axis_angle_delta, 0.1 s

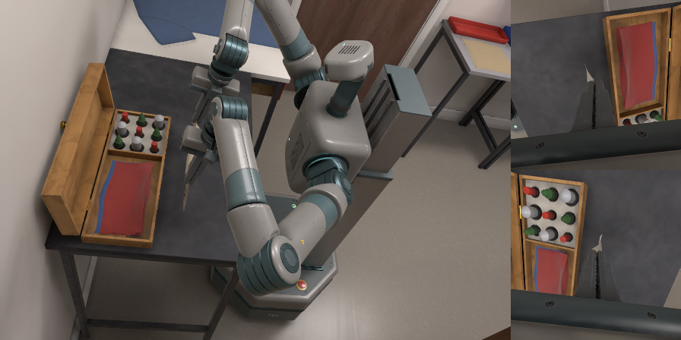R 459 23 176, 22 -1 -98, -98 0 -22, 2. L 464 250 177, 22 0 -98, 98 -1 22, 2. Base. Camera 510 915 1054, -19 -62 -76, -97 2 23

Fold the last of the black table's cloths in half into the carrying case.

right position: 0.1 0.2 0.0; rotation: -0.01 -1.00 0.03 0.2; gripper: 0.2
left position: 0.0 0.2 0.0; rotation: 0.01 -1.00 -0.06 0.2; gripper: 0.1
base: 0.0 0.0 0.0
